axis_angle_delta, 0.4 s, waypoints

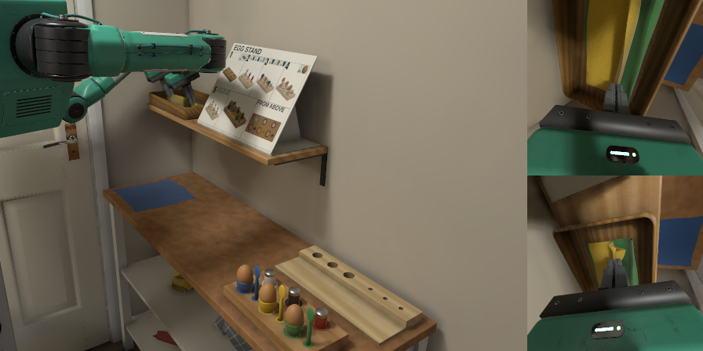R 720 23 393, 37 -10 -93, -88 29 -38, 2. L 773 197 390, 37 -11 -92, -88 27 -38, 2. Base. Camera -479 -1173 741, 76 54 -35, 59 -81 3

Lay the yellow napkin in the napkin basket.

right position: -1.3 0.4 -1.1; rotation: 0.27 0.96 0.03 0.6; gripper: 0.1
left position: -1.2 0.4 -1.0; rotation: 0.41 0.91 -0.01 1.2; gripper: 0.2
base: 0.0 0.0 0.0
